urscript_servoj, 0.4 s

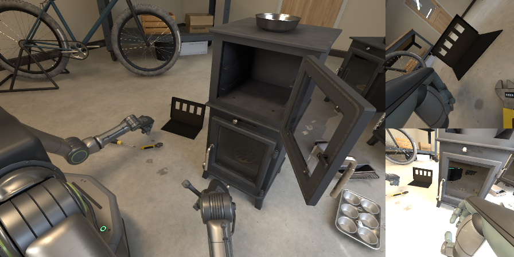R joints -3 59 135 58 -65 48, 459 -351 264, 0 43 -90, 100 0 0, 11, tips 21 35 128, 21 76 130, 8 52 89, -12 48 78, -26 46 71. L joints 32 6 65 -23 -49 20, 816 315 54, 21 30 -93, -96 -10 -25, 0, tips 25 -52 95, 21 -56 148, 7 -52 89, -12 -48 78, -27 -46 71. Torso joints 62. Camera 55 -580 921, 66 46 -59, 59 -81 3
servoj([-0.0583, 1.0377, 2.3602, 1.0057, -1.1394, 0.8392]) # right
rq_move(229) # right
set_thumb([0.021, 0.035, 0.128]) # right
set_index([0.021, 0.076, 0.130]) # right
set_middle([0.008, 0.052, 0.089]) # right
set_ring([-0.012, 0.048, 0.078]) # right
set_little([-0.026, 0.046, 0.071]) # right
servoj([0.5578, 0.1080, 1.1267, -0.3984, -0.8573, 0.3439]) # left
rq_move(255) # left
set_thumb([0.025, -0.052, 0.095]) # left
set_index([0.021, -0.056, 0.148]) # left
set_middle([0.007, -0.052, 0.089]) # left
set_ring([-0.012, -0.048, 0.078]) # left
set_little([-0.027, -0.046, 0.071]) # left
set_torso([0.062])

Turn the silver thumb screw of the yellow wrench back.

servoj([-0.0580, 1.0370, 2.3602, 1.0054, -1.1403, 0.8390]) # right
rq_move(230) # right
set_little([-0.026, 0.046, 0.070]) # right
servoj([0.4531, 0.1001, 1.2505, 0.0312, -0.7109, -0.0127]) # left
set_thumb([0.025, -0.052, 0.096]) # left
set_index([0.021, -0.057, 0.148]) # left
